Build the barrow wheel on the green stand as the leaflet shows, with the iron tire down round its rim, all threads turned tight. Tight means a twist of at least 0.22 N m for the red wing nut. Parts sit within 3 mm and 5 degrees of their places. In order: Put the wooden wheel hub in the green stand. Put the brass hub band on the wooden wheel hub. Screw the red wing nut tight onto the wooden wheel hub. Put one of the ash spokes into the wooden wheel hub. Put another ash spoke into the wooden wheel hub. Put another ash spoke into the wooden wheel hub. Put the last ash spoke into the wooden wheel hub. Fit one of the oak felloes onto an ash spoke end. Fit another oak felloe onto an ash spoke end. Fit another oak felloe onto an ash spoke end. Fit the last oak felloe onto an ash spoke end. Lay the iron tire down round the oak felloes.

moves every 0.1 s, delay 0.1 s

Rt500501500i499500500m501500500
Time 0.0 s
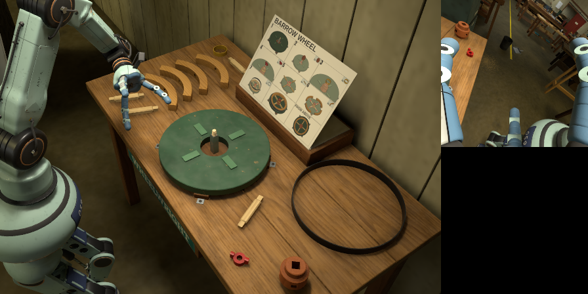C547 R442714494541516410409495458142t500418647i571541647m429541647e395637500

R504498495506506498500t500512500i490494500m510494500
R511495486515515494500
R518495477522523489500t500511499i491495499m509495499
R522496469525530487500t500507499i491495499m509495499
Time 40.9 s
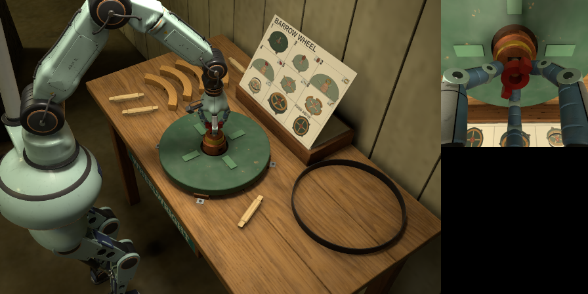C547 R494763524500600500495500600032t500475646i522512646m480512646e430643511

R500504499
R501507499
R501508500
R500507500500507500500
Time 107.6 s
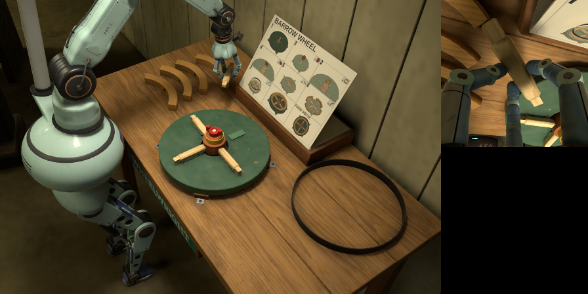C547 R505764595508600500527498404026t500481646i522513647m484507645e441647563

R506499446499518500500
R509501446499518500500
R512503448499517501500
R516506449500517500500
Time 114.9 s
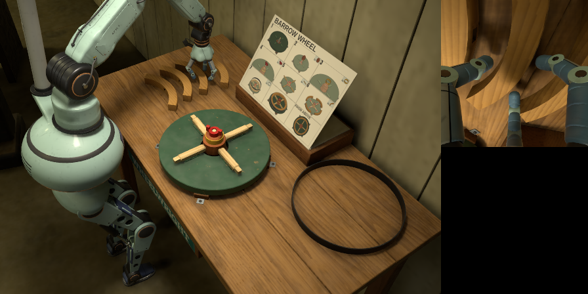C547 R482793632500600500593500536062t500461647i534520647m466520647e442667588

hold
hold
hold
hold
Rt500505500i495497500m504498500
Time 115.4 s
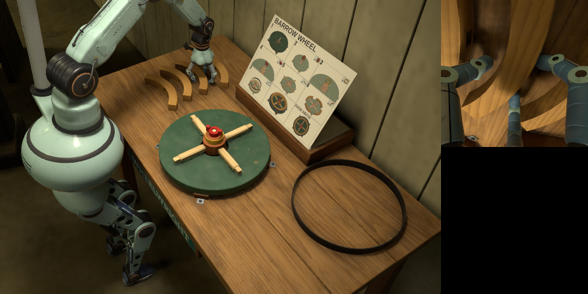C547 R482795632500600500593500536062t500461647i534520647m466520647e442668589

hold
Rt500505500i495497500m504498500
Rt500505500i495497500m504497500
Rt500505500i495497500m504497500
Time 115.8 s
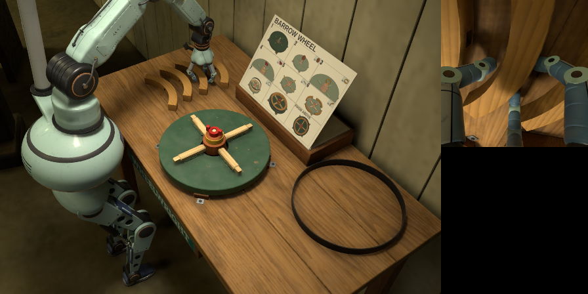C547 R482795632500600500593500536053t500466647i529517647m470518647e442668589

Rt500505500i495497500m504497500
Rt500505500i498499500m504498500
Rt500501500i500500499m501499500
Rt500505498i494496497m505497498
Rt500509496i488492495m509494496
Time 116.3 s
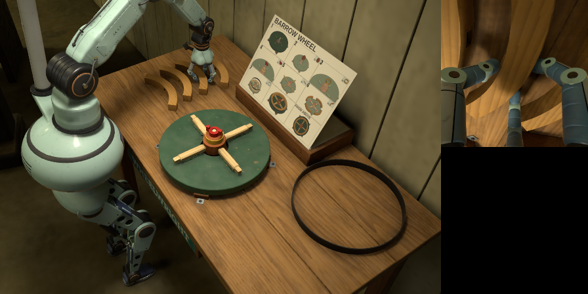C547 R482795632500600500593500536045t500470647i526516647m474516647e442668589

Rt500512495i485490494m513492494
Rt500512496i489491496m511492496
Rt500513496i493491497m507492497
Rt500512496i496490497m504492498
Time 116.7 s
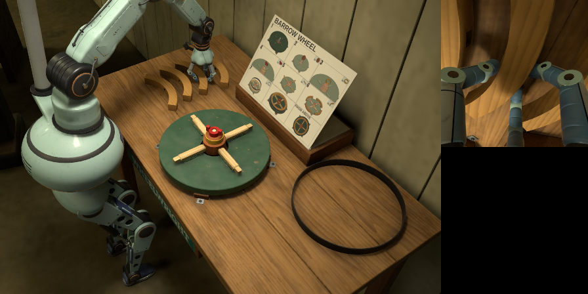C547 R482795632500600500593500536035t500471646i518514645m481514644e442668589

Rm503491498
R500498500
R500490500i497489497m502491498
R501480499
R505472492
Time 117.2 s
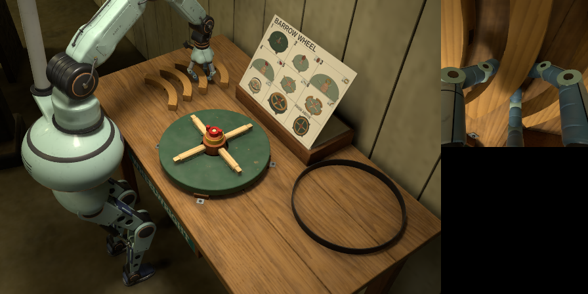C547 R482791631500600500593500536035t500470647i518513645m481513645e441665587

R511468483500500501500i498490497m501491498
R519470473
R524475464
R527481460t500514495i499490498m500492499
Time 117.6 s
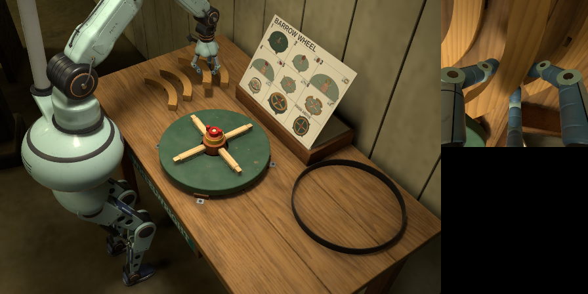C547 R488780622500600500593500536035t500469647i518512645m481512644e440658581

R529484459499500501500
R529487458i500490498m499491499
R529489457
R529492457
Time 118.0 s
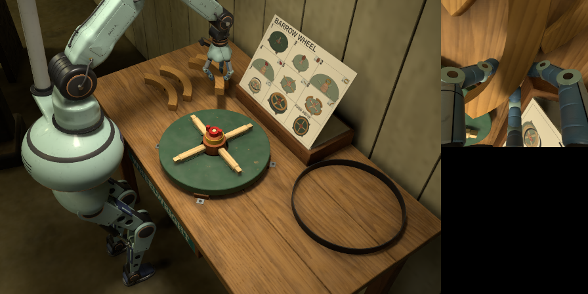C547 R500773604499600500593501536035t500469647i519512645m480512645e444654570

R529493458
R529495457
R530496457499500501500
R530497457
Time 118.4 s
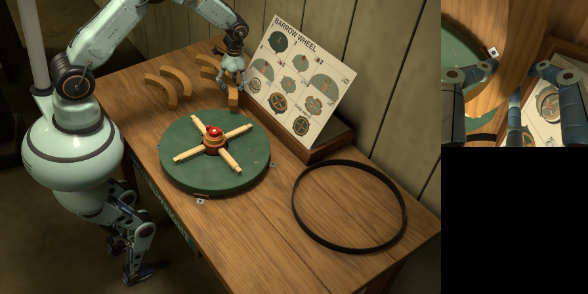C547 R513771584498600500593502536035t500469647i519512645m480512645e449654561

R530499457
R529501456
R529502457
R529504458
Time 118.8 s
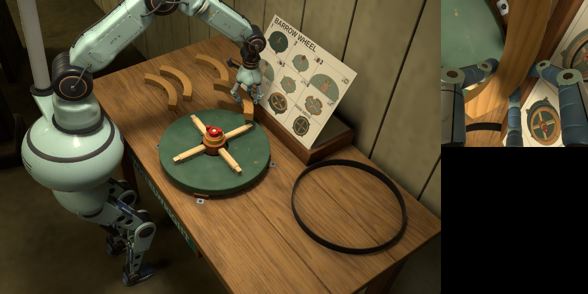C547 R526770565497600499593503536035t500469647i519512645m480512645e456658552

R528507459
R525511463499500501500
R520514470
R513517482
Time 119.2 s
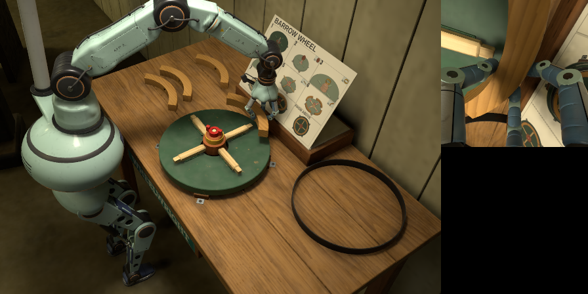C547 R537774548496600499593504536035t500469647i519512645m480512645e464666544

R506517493t500516494m499492499
R501510498
hold
R500499500
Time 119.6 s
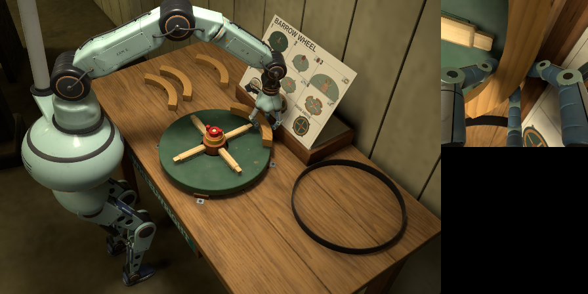C547 R540780544496600498593504536035t500469647i519512645m480512645e468672541

hold
R500500501
R498503499500499500500
R495507497
R494506496
